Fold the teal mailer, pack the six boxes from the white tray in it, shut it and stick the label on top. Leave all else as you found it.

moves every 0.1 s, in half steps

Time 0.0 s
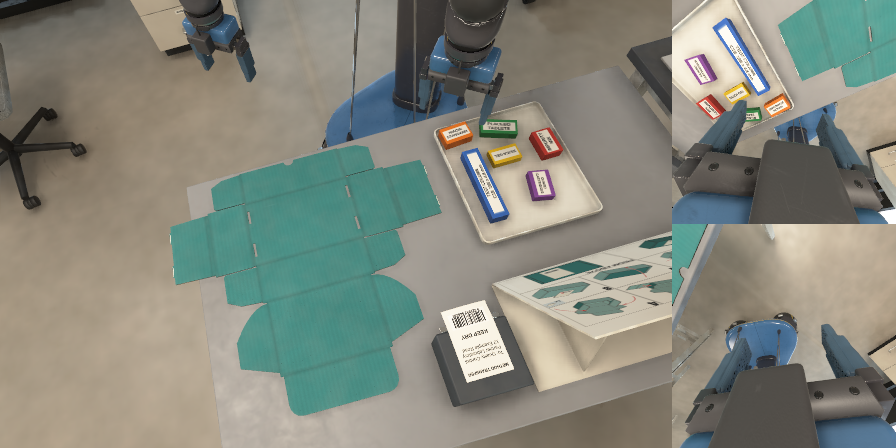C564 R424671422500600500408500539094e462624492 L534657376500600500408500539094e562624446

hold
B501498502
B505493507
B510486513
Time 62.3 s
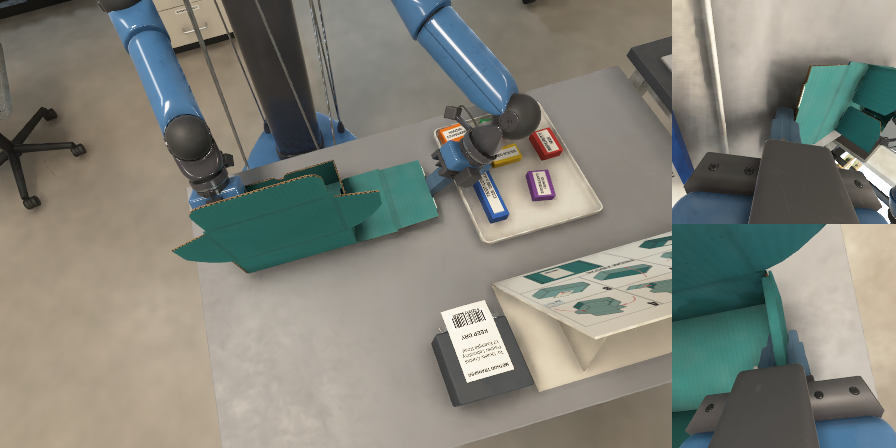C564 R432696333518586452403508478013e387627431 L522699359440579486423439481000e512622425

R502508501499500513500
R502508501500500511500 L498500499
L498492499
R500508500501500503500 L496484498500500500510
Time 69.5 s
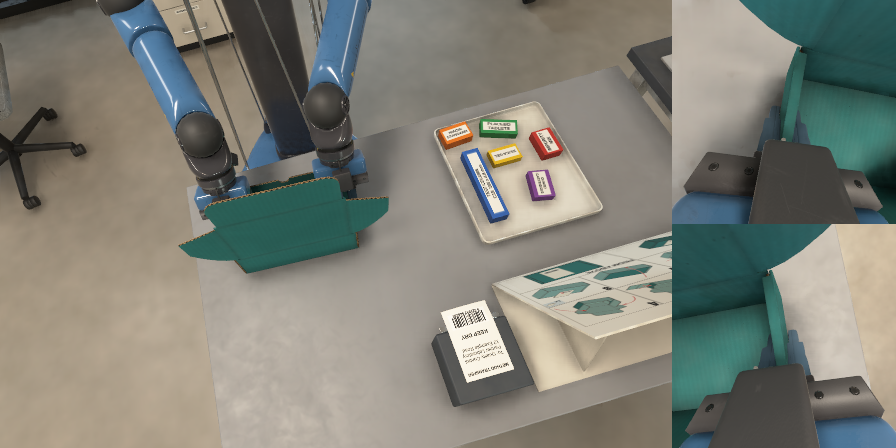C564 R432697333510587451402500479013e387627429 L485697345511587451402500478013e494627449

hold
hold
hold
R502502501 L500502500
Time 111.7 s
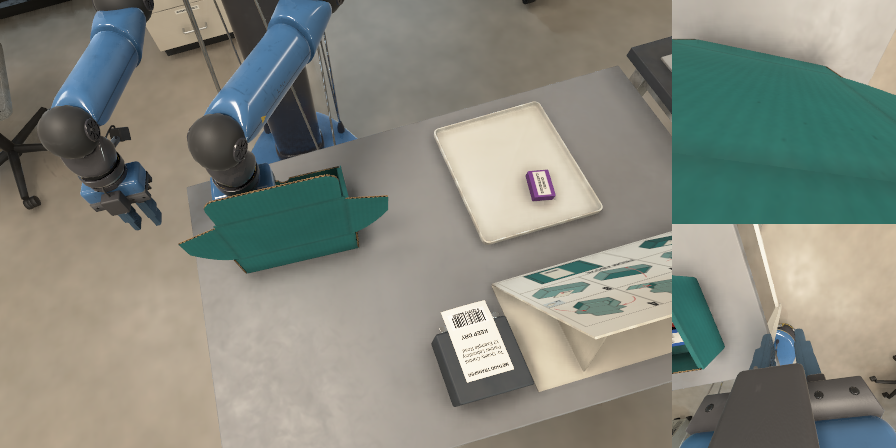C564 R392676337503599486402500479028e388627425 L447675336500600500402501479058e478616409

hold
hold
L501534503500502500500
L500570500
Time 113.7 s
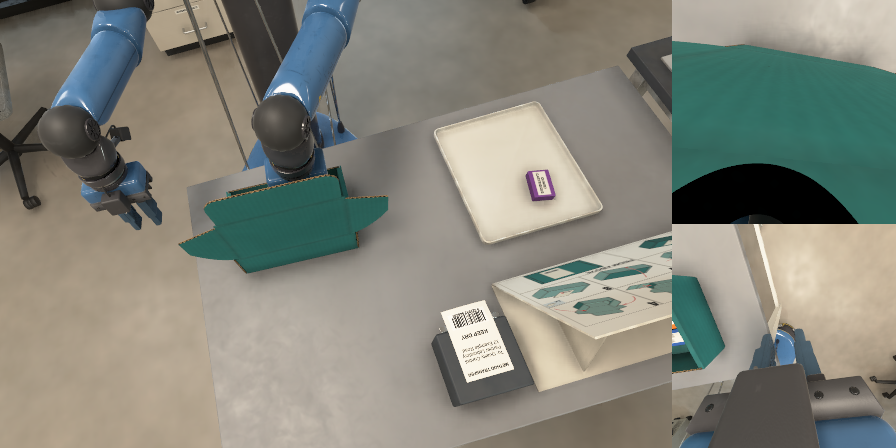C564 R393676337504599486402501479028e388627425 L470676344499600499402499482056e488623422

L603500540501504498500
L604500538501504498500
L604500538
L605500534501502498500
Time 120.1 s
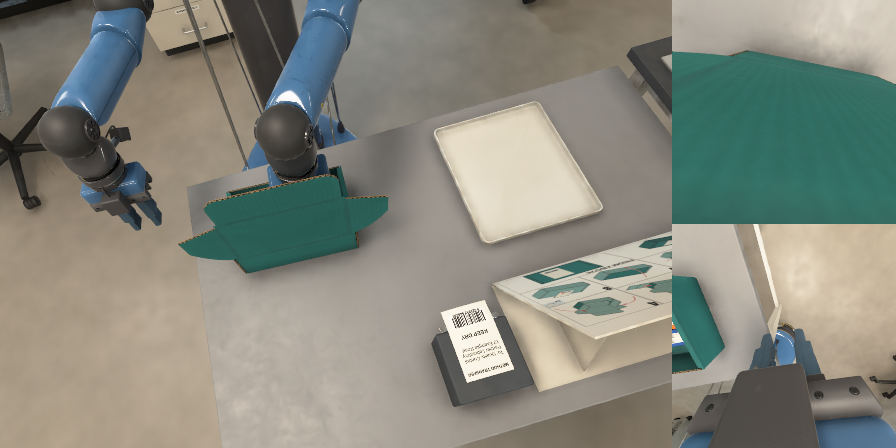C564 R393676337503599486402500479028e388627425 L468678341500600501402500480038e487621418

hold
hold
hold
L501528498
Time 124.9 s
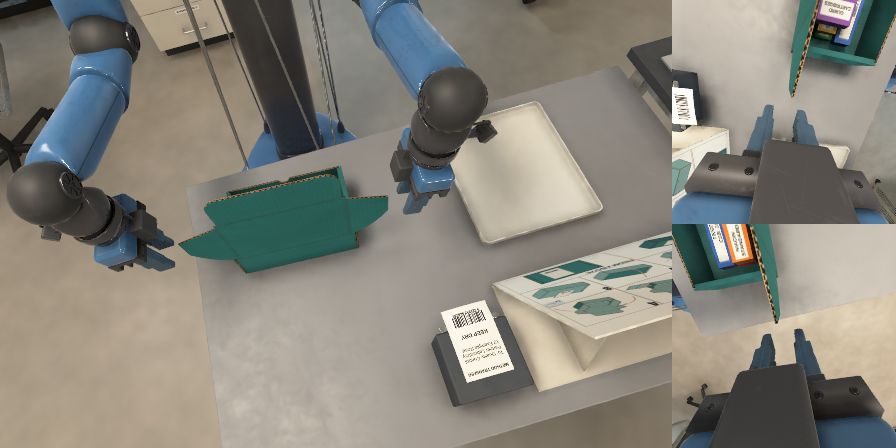C564 R414661314517599503521499402028e393619390 L510662335483598496479501598028e503619413

R563498515 L434498490496500498500
R558500513498500499500 L440498488
R546500510 L454500490
R526500505 L475500493
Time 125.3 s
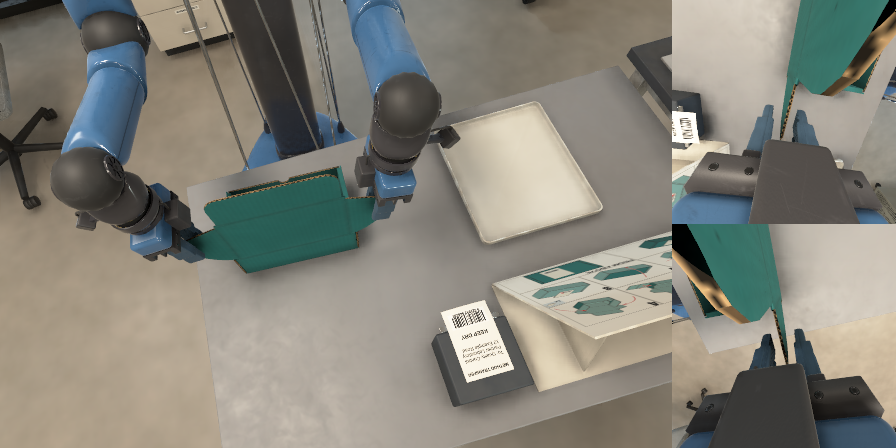C564 R425661317517599502521498402028e397619392 L498661332484599495479502598028e499620413

hold
hold
R500498500500500500472 L499498502500500500472
hold
L500500500
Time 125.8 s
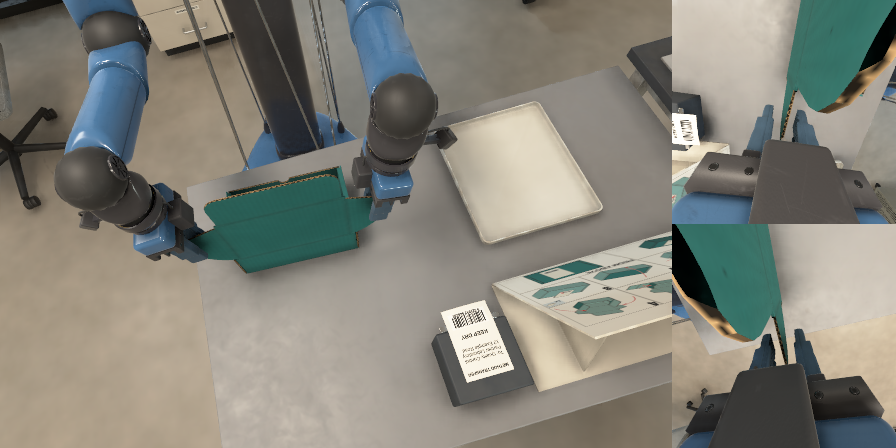C564 R426661317517599502521498402027e397619392 L498661332484599495479502598028e498620413

hold
hold
hold
R499500502501502498500 L499500502500498500500
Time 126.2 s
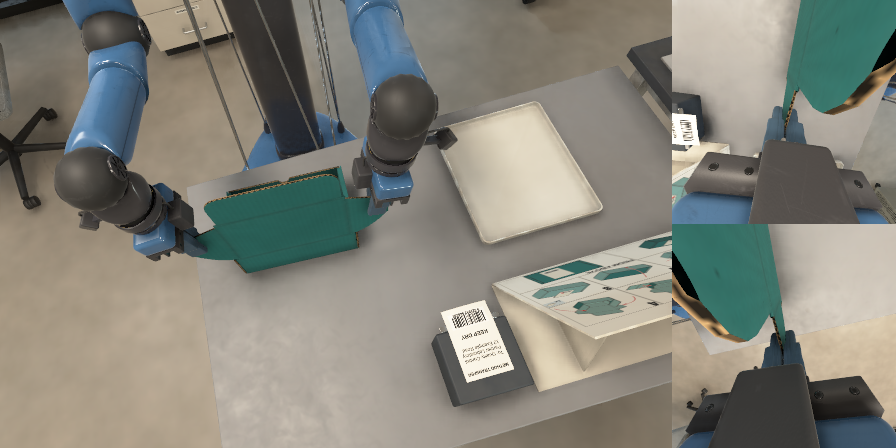C564 R426661317517599502521498402006e397619392 L498661332484599495479502598006e498620413

R499500506501516498500 L499500506499484502500
R499500513501530498500 L497500512499470502500
R498500514501536498500 L496500514499464502500
R500500515501536498500 L493500515501464503500
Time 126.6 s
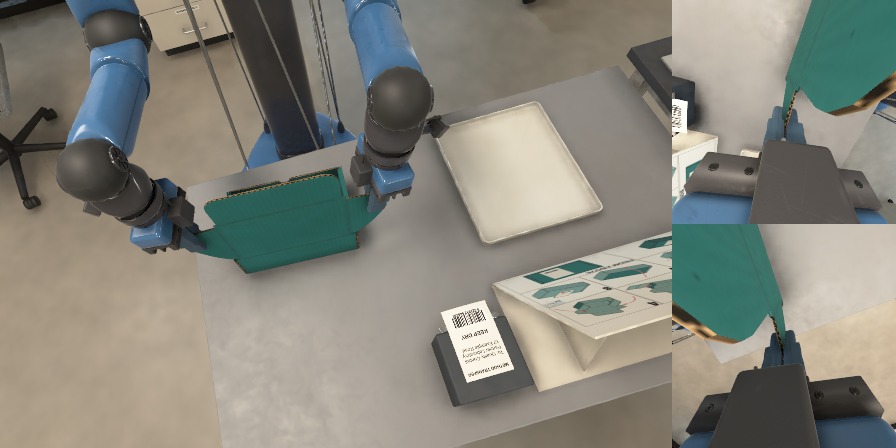C564 R425661319517598499503498400006e396621395 L497661334485598491462502592006e498621417

R500500515501536498500 L494500513501464503500
R502500514501538498500 L492500512502464501500
R502500514503538499500 L492498512502462501500
R505500513503536499500 L491500511502462501500
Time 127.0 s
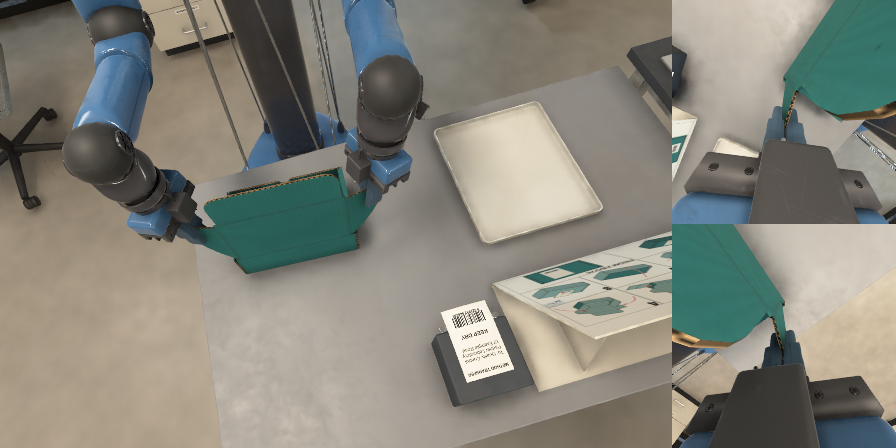C564 R426661322517598495475499403006e396622400 L496661337487598488438501578006e496623421

R505500513500536500500 L491500509500464500500
R505500513500536500500 L489498510500464500500
R507500514503536499500 L487498509502464501500
R508500512503536499500 L488498508502464501500
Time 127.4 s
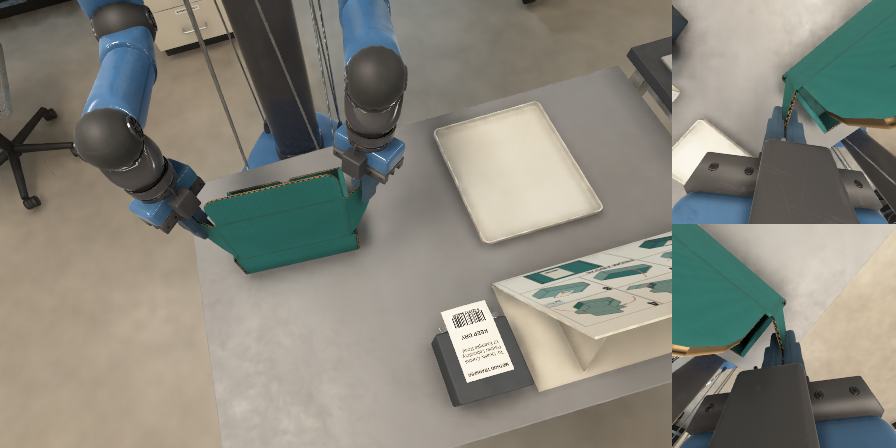C564 R427661325515598491449500414006e395624404 L493661339490598485419501558006e495624425

R510500511502536501500 L488500508502464501500
R510500511500536500500 L486500507500464500500
R510500511500536500500 L487498505500464500500
R511500509502536501500 L485498504502464501500
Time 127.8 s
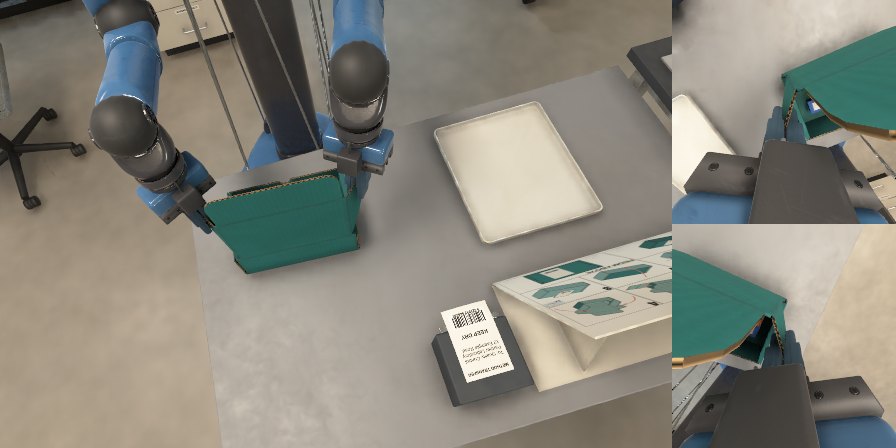C564 R429661327512598487427500431006e396624407 L491661340495598484406500533006e494624427

R511500509502536501500 L486498502502464501500
R511500509502536501500 L486500502500464500500
R514500508500536500500 L486500502500464500500
R514500508500536500500 L486498502500464500500
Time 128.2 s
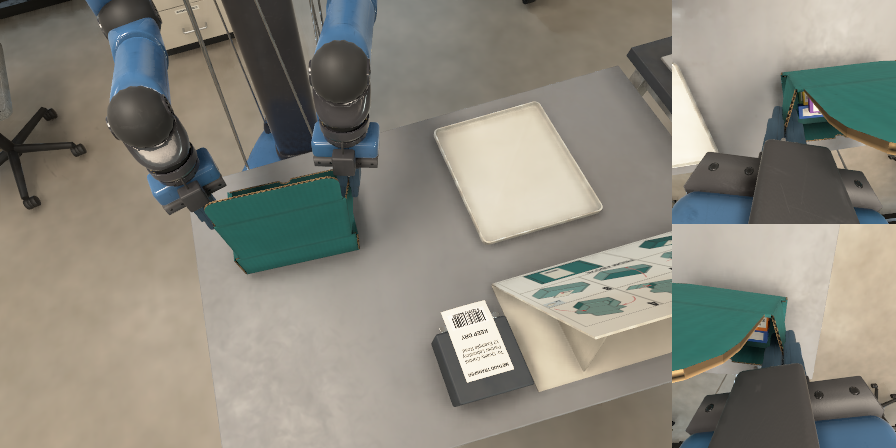C564 R432661329508599485411500454006e396625409 L488661341499599483400500506006e493624428

R512502508498534499500 L486500502497466501500
R511504509493530497500 L485502504494468499500
R509506515486528496500 L485506509486472498500
R506510516481524494500 L487508514479478497500
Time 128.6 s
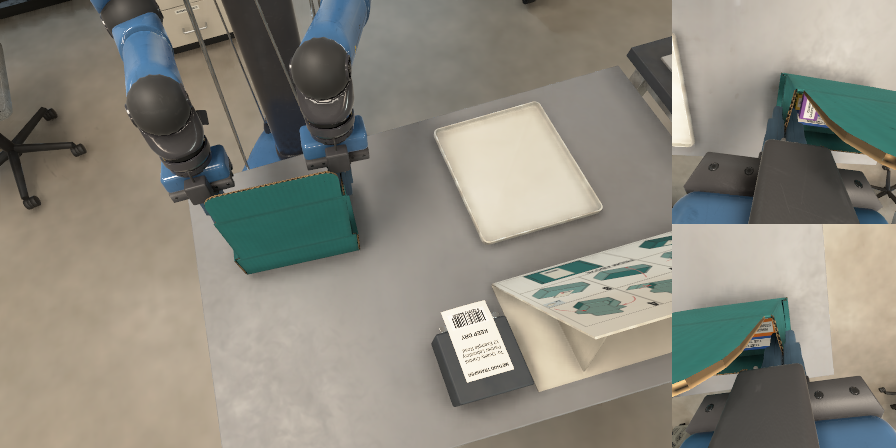C564 R434662331505597478403500477006e396625413 L485662342505597478402501481006e492625432

R503514519475516491500 L490512517475484497500
R501516522471510491500 L492516518471490496500
R499520522468506492500 L494518519468494494500
R495522520467502492500 L495520520466498493500
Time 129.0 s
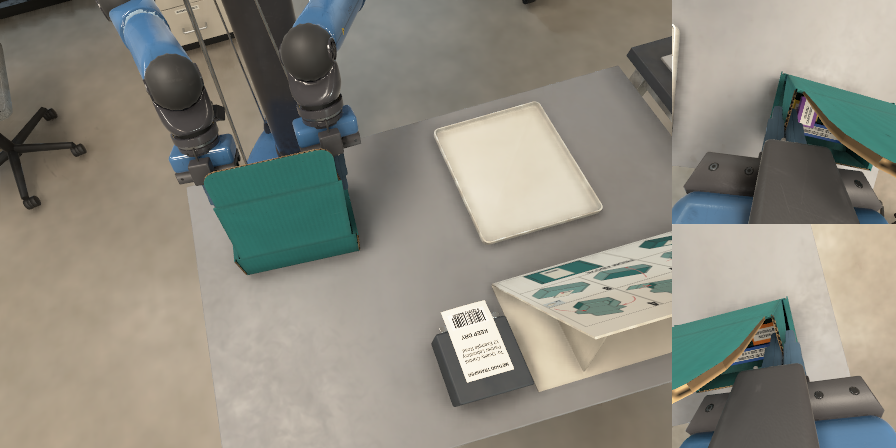C564 R434665335508590457401502486006e388627427 L483665345511590457404499472006e494627447

R496524518464500493500 L495522520464500493500
R496526518466500493500 L496524518466500493500
R495526515466500493500 L498524514466500493500
R496526514466498493500 L496524514466500493500
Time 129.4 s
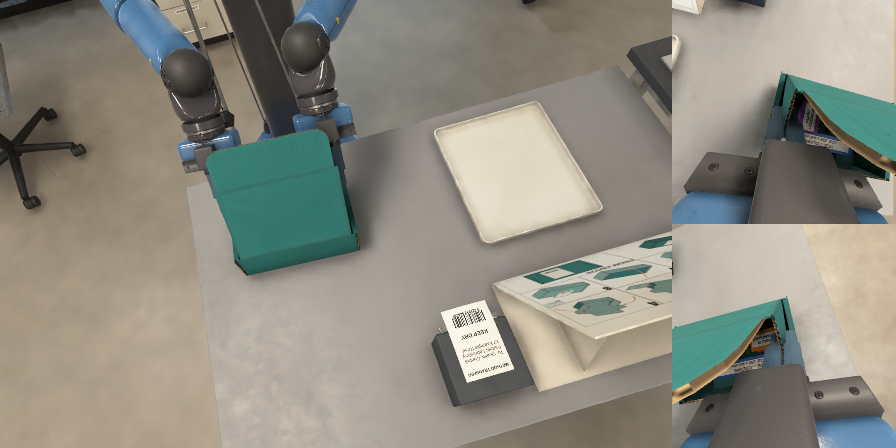C564 R434670339512574434401503486006e378625441 L482670349516574435404497473006e499626463

R497528512466500493500 L497526512468500494500
R498526510470500493500 L499524508470500493500
R499516508482498496500 L498514505482502496500
hold
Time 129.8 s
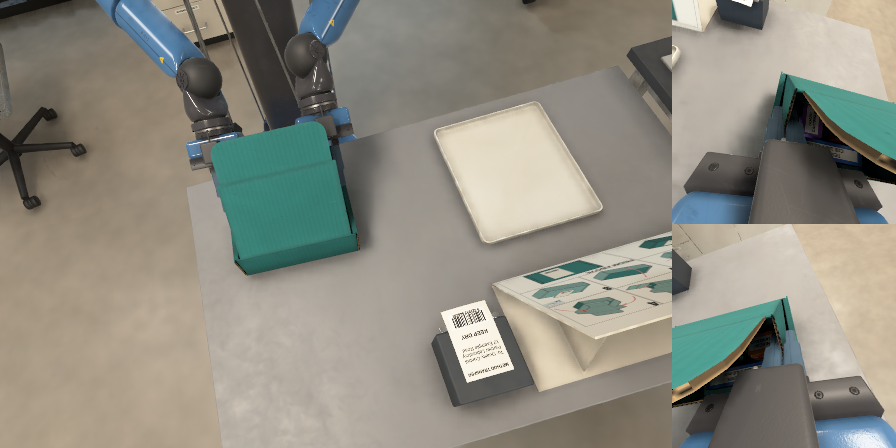C564 R433675341515558420401505484006e372623446 L481675351518558421403495474006e503624469

L500500500
hold
R500502500500500500512
hold
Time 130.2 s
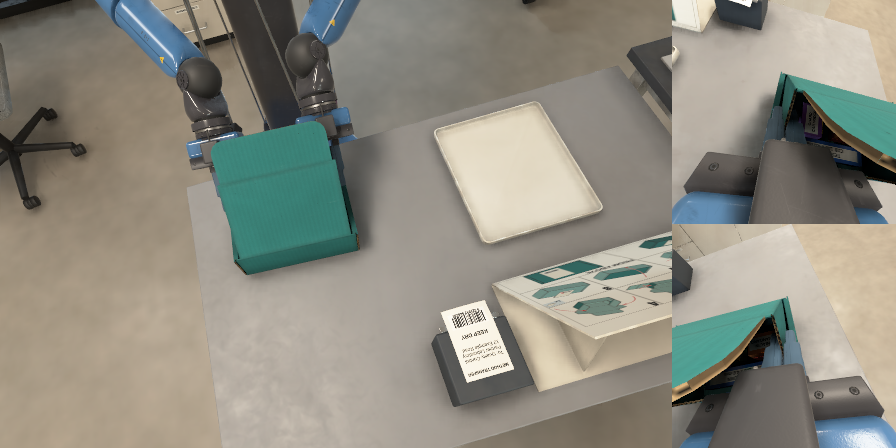C564 R433675341516558420401505484006e372623446 L481675351518558421403495475006e503624469

hold
hold
R499498502
R497484516501498503500
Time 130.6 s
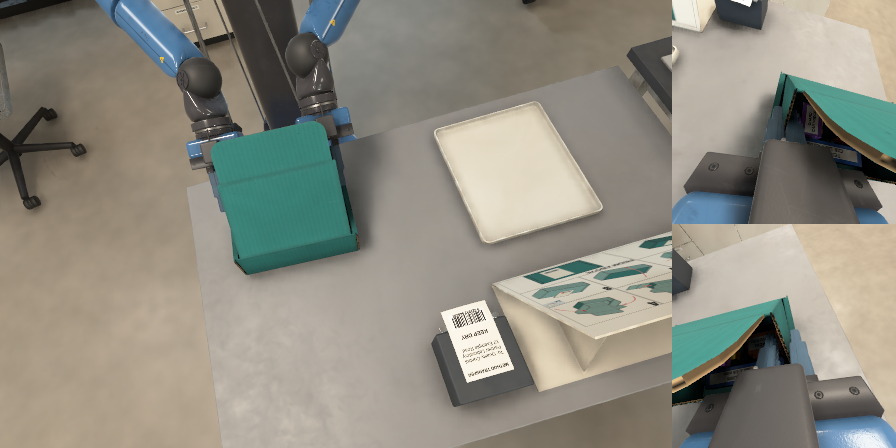C564 R433675342516558420401505484019e371623446 L481675351518558421403495475006e503624469

R494466532502496505500
R489454550
R483452558
R462464527
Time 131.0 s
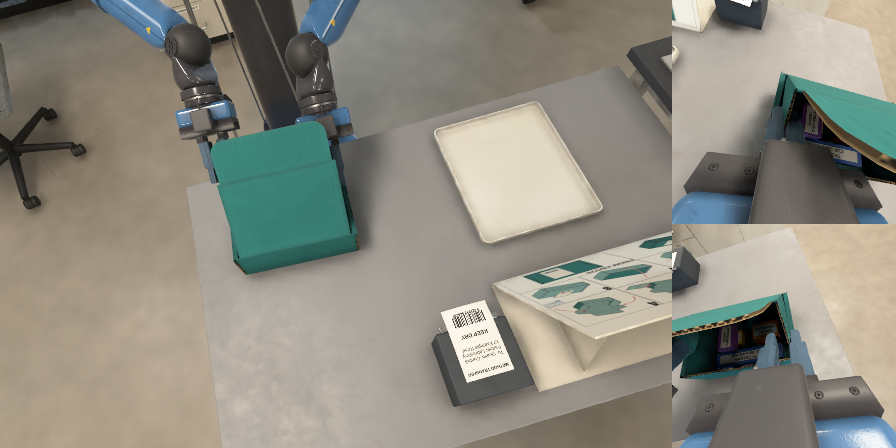C564 R429665352516559421402503482018e362620451 L481675351518558421403495475006e503624469

R445484486503500499500
R448496470512498497500
R460498471523494493500
R475496469527490488500
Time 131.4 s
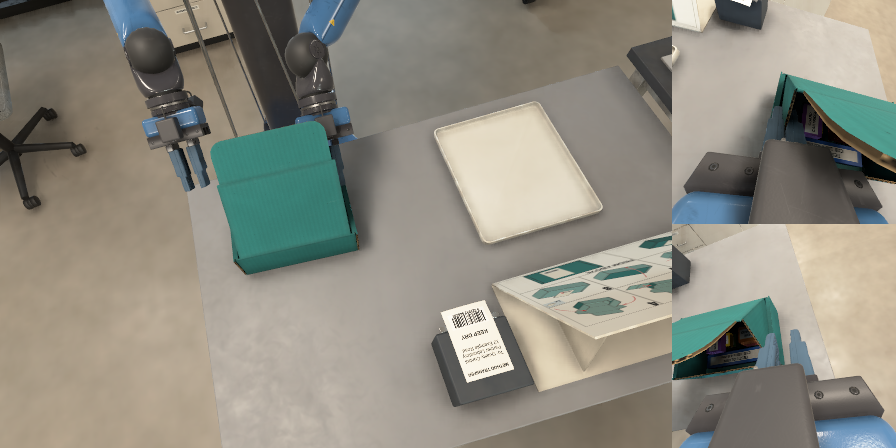C564 R419664346520568429402509480018e371619460 L481675351518558421403496475006e503624469

R488496464528488486500
R502498461528488486500
R511500461530488487500
R515500461532490488500
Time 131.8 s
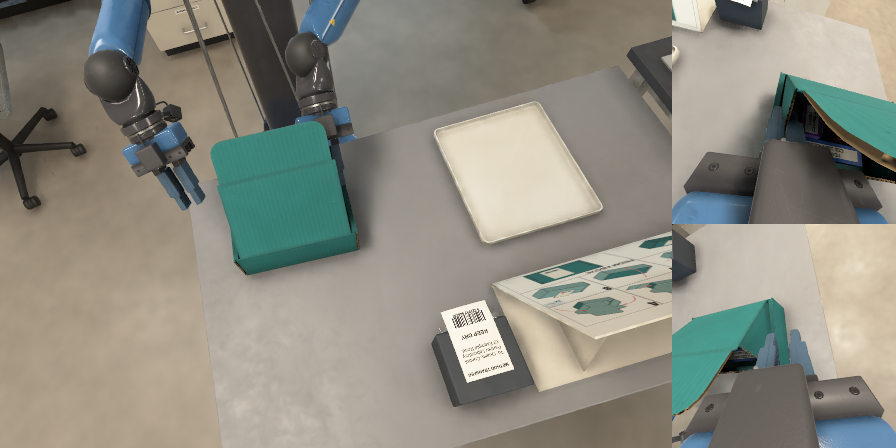C564 R420664338534579448406524475018e384624449 L481675351518558421403496475006e503624469

R515498461532490488482
R516498464530488487500
R516498464530488487500
R516498464532490488500
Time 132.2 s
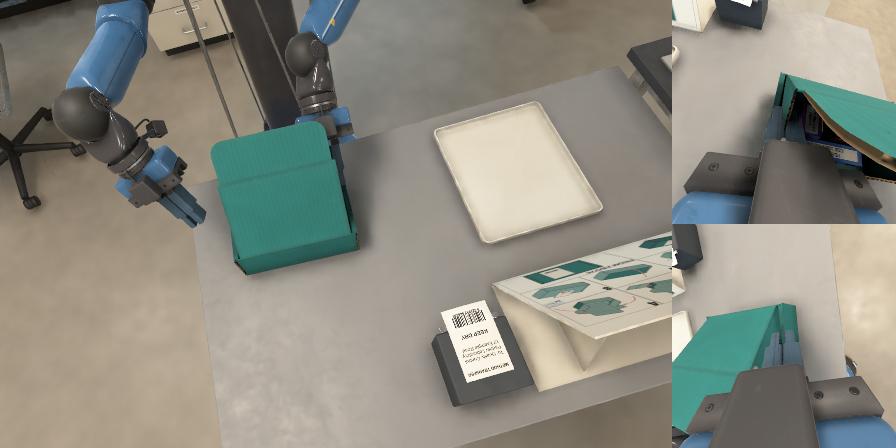C564 R423663329545584470411539475000e388627428 L481675351518558421403496475006e503624469

R518496464532490488500
R527496470530490487500
R534496478530490487500
R542498490530490487500
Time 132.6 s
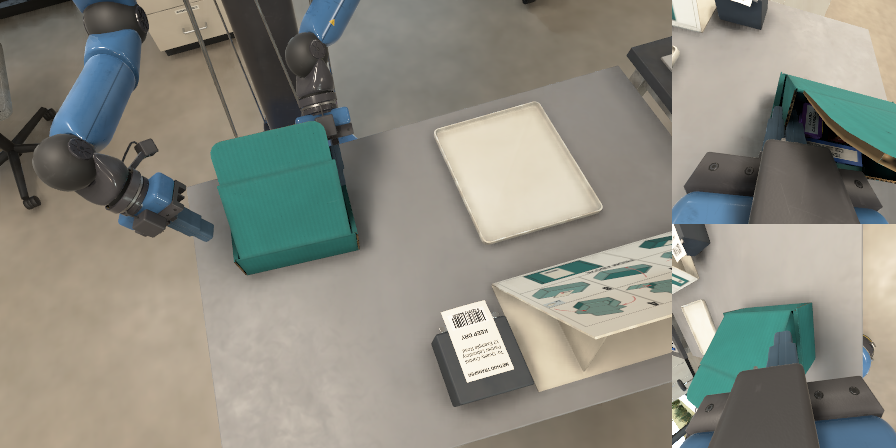C564 R430663324555584494417552479000e390625408 L481675351518558421403495475006e503624469

R547498503530490487500
R552498517525490489500
R556500523519494493500
R550508520511496496500
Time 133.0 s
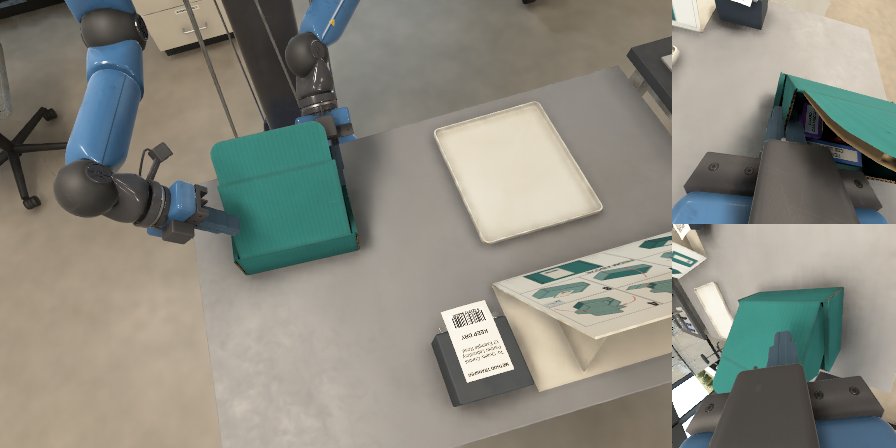C564 R441663327560579512422561484000e393622399 L481675351518558421403495475006e503624469

R541514516
R523510508
R507504503
hold
hold
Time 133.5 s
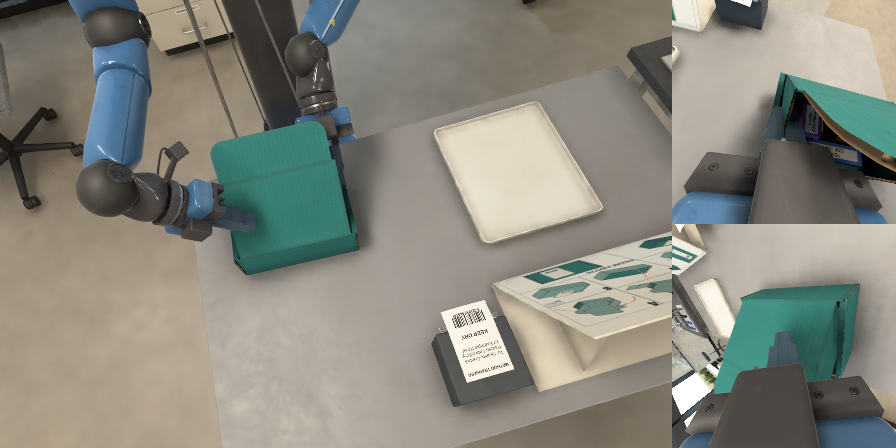C564 R446665329560579513423562484000e394622400 L481675351518558421403495475006e503624469

R498506505
R498510510 L500500500500500500512
R499506508
hold
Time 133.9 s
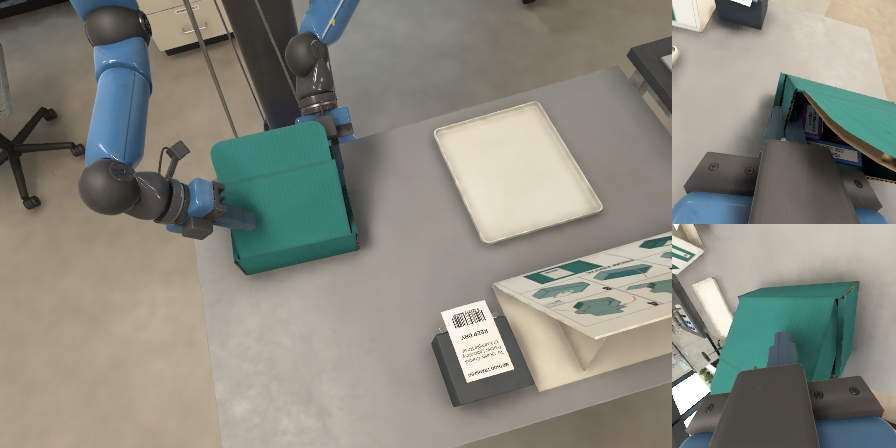C564 R445666330560579512423562484000e394623401 L481675351518558421403496475006e503624469

hold
hold
hold
L499496502
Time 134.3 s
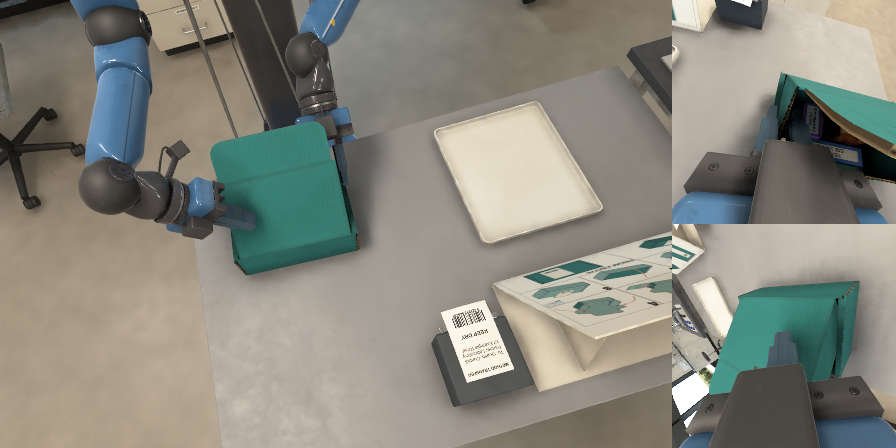C564 R445666330560579512423562484000e394623401 L481675351518558421403495475018e503624469

L498484514503502499500
L497468531504506495500
L492456551
L493452560503502499500
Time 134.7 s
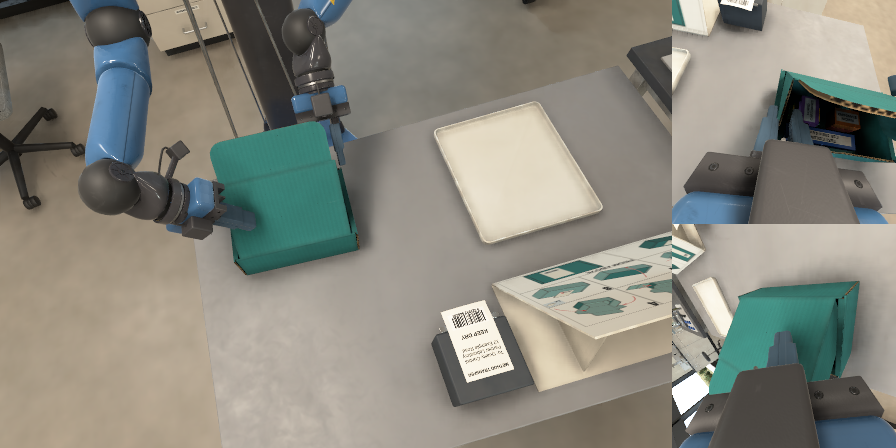C564 R445666330560579512423562484000e394623401 L480668360517560422403498477018e507622474

L512470542509502504500
L532490521516502507500
L537500510524502511500
L533502510530504511500
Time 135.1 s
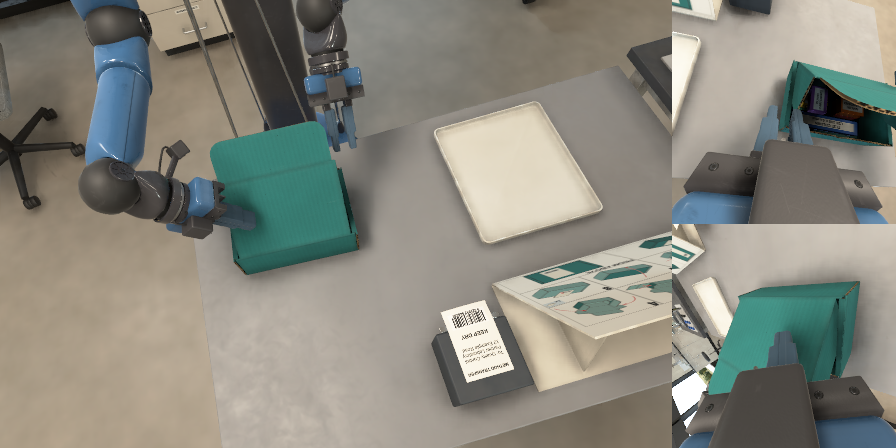C564 R445666330560579512423562484000e394623401 L486665365511572431402495479018e506620481

L530502511532506512500
L529502513531506514500
L528504515533504515500
R499502502 L527506519534504513500
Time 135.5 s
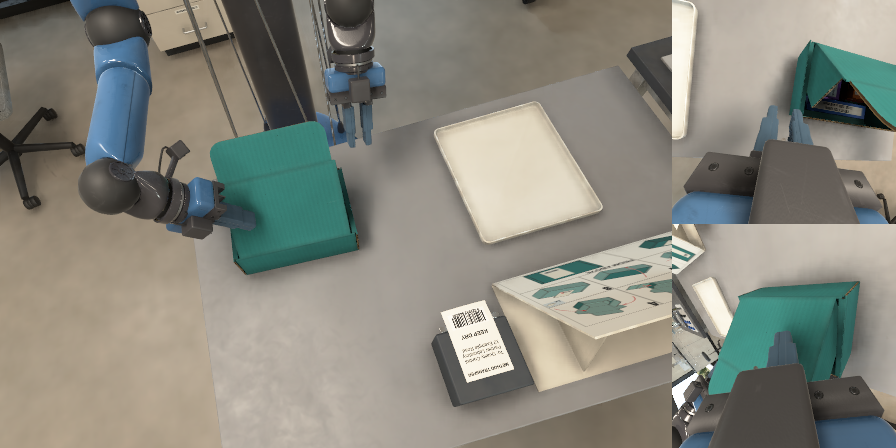C564 R445666330560579512423562484000e394623401 L493666368500587450403489481018e496622478

R499512508 L521512527534506513500
R496524514 L516516533533506515500
R496532518 L509518535534504513500
R497534516 L501520536534504513500
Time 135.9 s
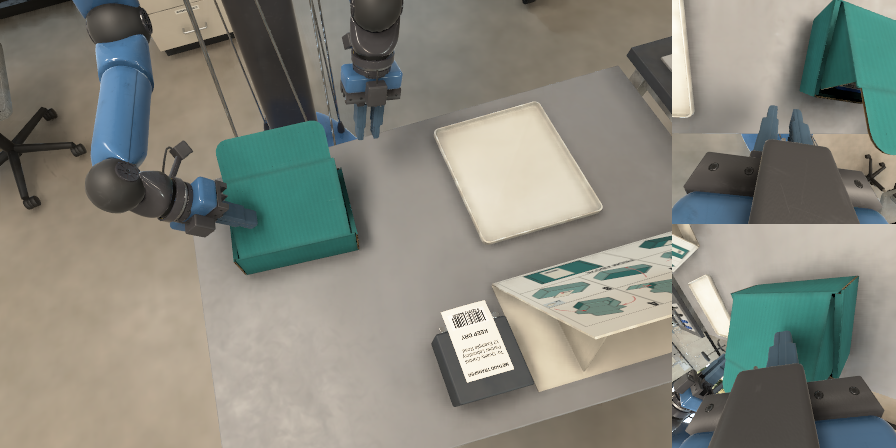C564 R445671333561579513423562484000e393624404 L495669375489596473403483481018e491624470

R498534510 L497520536534504513500
R499532506 L491518531530504511482
R498530504 L464512512518504508500
R498526504 L433504492507502503500
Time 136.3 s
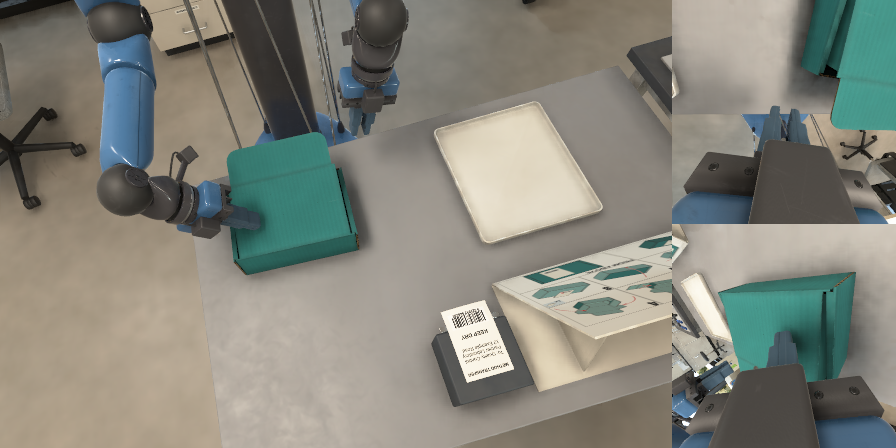C564 R444677335560579513423562484000e393624405 L490673380481598490404479481006e492625465

R499522502 L413500483
R499516502 L400498479
R500510500 L393498479
L395500479
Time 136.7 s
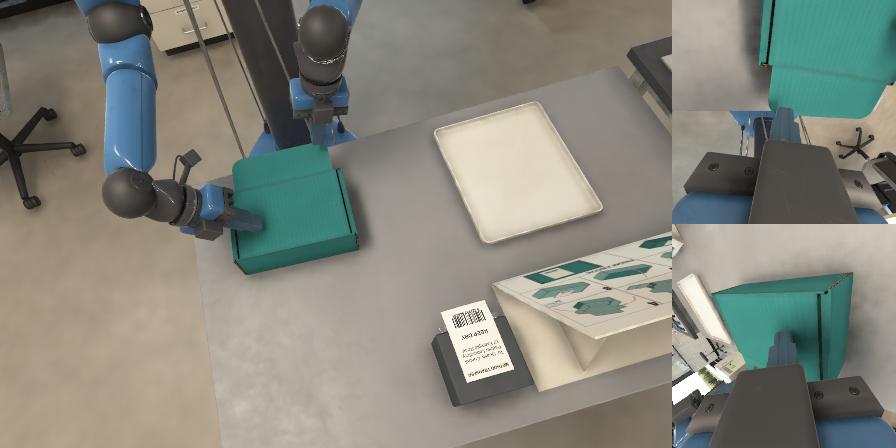C564 R444679335560579513423562484000e393624406 L468673376482598491404480481000e496626459

L401498477
R500502500 L412504480
L446526489491498500500
R501498498 L482546496483496499500
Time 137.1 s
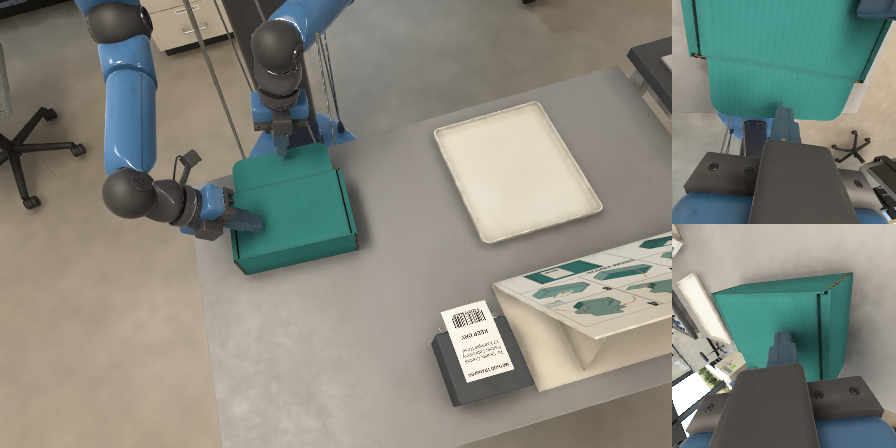C564 R444679335561579513423562484000e393624406 L453677372482598487404480481000e496627452

R505482489499500508500 L498534499485496500500
R514468478496500514500 L502512501
R534474467496500518500
R555492461496500523500
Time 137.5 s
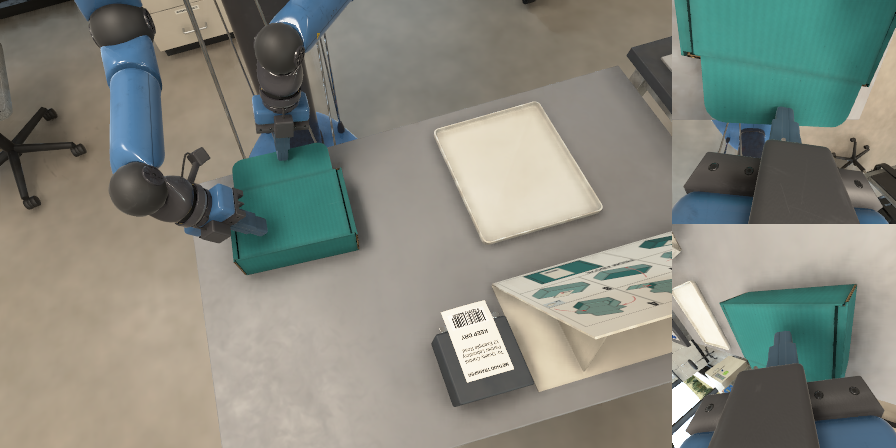C564 R450675330551585511417553483000e395623402 L453680373483597482404479480000e497627455

R563502458496500523500
R560506463495500520500
R545514472494500517500
R529520484496500514500
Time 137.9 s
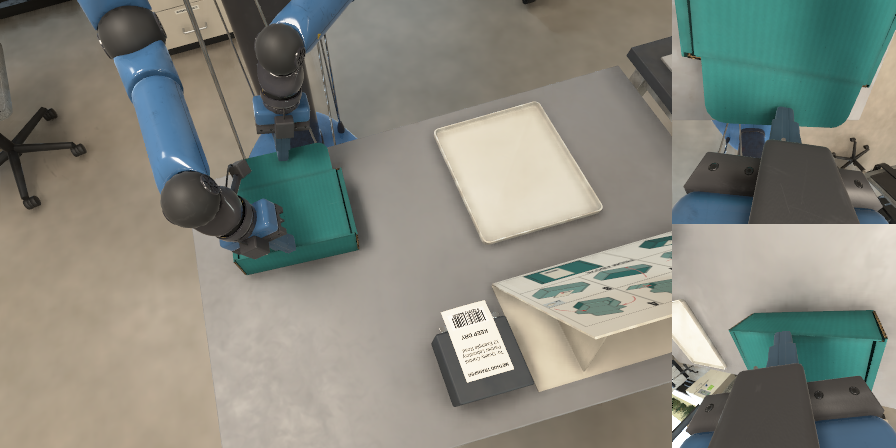C564 R461678323538592508410539481000e404618391 L453680372482597482404479480000e497626455

R514526493
R503526497
R500518500
hold
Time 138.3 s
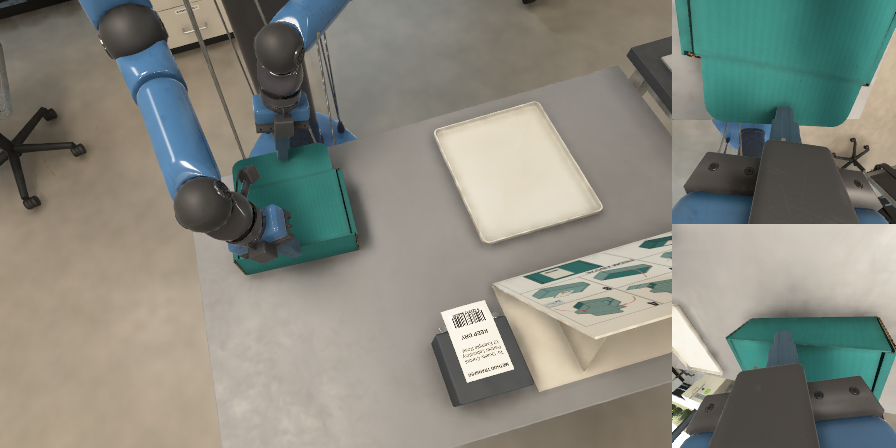C564 R462680322537593508409538481000e407616389 L453679373483597482404479481000e497626455

hold
hold
hold
hold
L501502494
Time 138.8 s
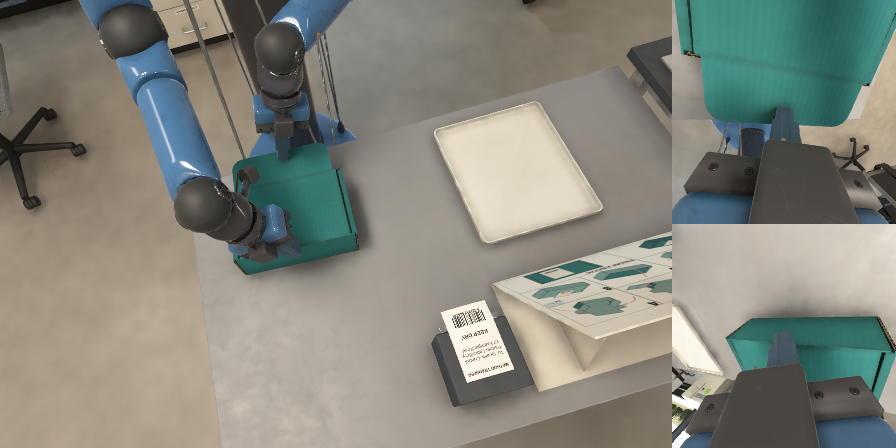C564 R462680322537593508409538481000e407616389 L453680373483597482404479480000e497626455

hold
hold
hold
L498524499504502500500
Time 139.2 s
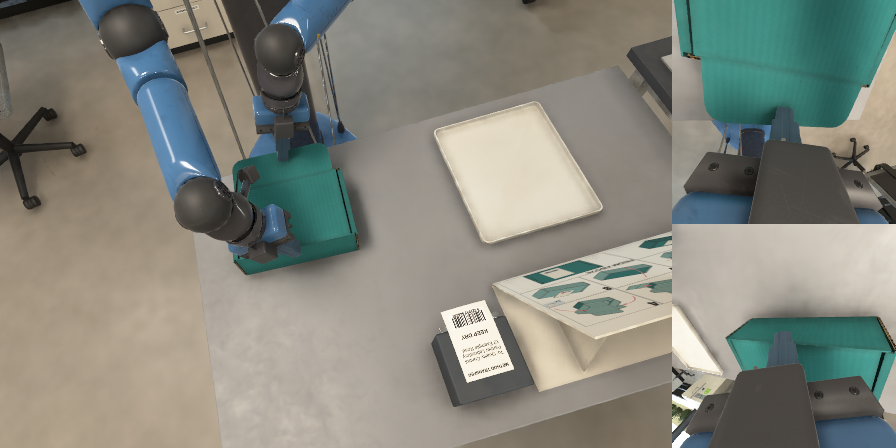C564 R462680322537593508409538481000e407616389 L453680372483597482404479480000e497627455

L497546501508502501500
L499554502
L498560505
L498558504
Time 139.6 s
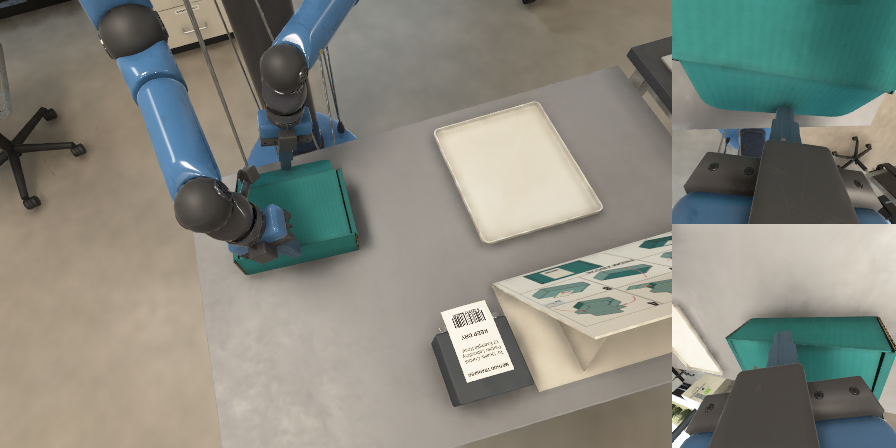C564 R462680322537593508409538481000e407616389 L453690373482597485404479481000e496627454

L500548500500500500500
L501534498492498499500
L502520496482494496500
L502492486470494493500
